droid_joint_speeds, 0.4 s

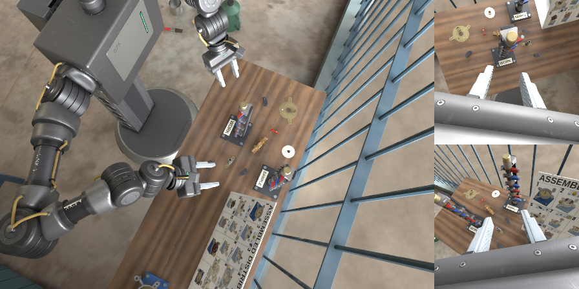R joints 122 66 -111 129 -44 -8 -62, 537 -273 1131, 62 45 -64, 58 -81 -1, 49. L joints 129 14 -102 128 -63 3 -2, 452 43 1130, 38 -20 -90, -48 -88 0, 47. Torso joints 746. Base. Camera 610 -393 2016, -11 23 -97, 91 41 0

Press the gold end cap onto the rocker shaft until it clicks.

[-0.01, 0.00, 0.00, -0.01, 0.01, 0.00, -0.01, 0.56, 0.19, 0.11, 0.11, 0.27, 0.01, 0.15, 0.22, 0.58, 0.000, 0.000, 0.000, 0.000]
